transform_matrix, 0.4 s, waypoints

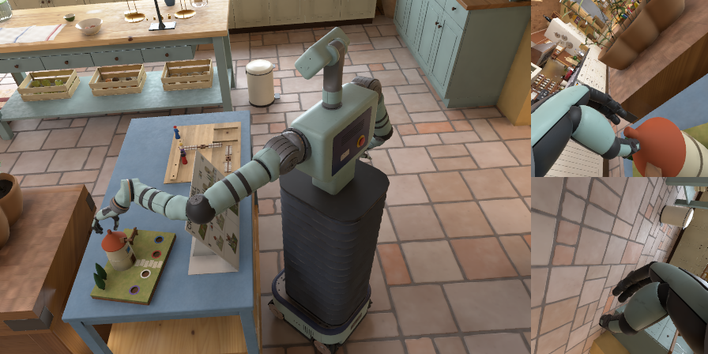R 142 -596 658, -50 -61 -61, 87 -35 -36, 30, tips 13 18 105, 17 61 105, 4 60 106. L 431 711 1059, 6 16 -99, -53 -83 -17, 34, tips 13 -16 105, 18 -63 105, 3 -62 106. Base. Camera -644 971 2134, 52 -51 -68, -74 -67 -6
right matrix: -0.012 0.865 -0.501 0.142 0.711 -0.346 -0.613 -0.596 -0.704 -0.364 -0.611 0.658; gripper: 0.030; thumb: 0.013 0.018 0.105; index: 0.017 0.061 0.105; middle: 0.004 0.060 0.106
left matrix: 0.843 -0.534 0.064 0.431 -0.537 -0.829 0.155 0.711 -0.029 -0.166 -0.986 1.059; gripper: 0.034; thumb: 0.013 -0.016 0.105; index: 0.018 -0.063 0.105; middle: 0.003 -0.062 0.106
base: 0.000 0.000 0.000

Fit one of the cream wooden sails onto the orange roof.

right matrix: -0.012 0.865 -0.501 0.142 0.712 -0.345 -0.612 -0.596 -0.702 -0.364 -0.612 0.658; index: 0.017 0.060 0.105
left matrix: 0.832 -0.549 0.078 0.457 -0.554 -0.814 0.174 0.665 -0.032 -0.189 -0.982 1.089; gripper: 0.036; thumb: 0.013 -0.015 0.105; index: 0.018 -0.064 0.105; middle: 0.003 -0.063 0.106
